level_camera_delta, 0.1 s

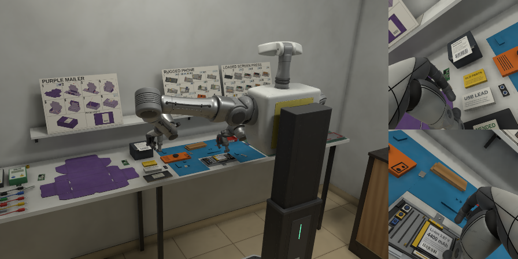R 185 830 1845, 0 100 0, -45 0 89, 32, tips 14 17 123, 16 84 125, 7 47 80, -10 43 71. L -191 744 1633, 1 100 0, 65 -1 -76, 5, tips 17 -36 122, 19 -66 124, 7 -47 80, -11 -43 71. Base. Camera 896, 1 35 93, 100 -2 0

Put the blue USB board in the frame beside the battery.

R508498511500492500490t502508499i501492499m500500500r500500499 L500500500t500500500i500501500m499500500r500500500 B500500500
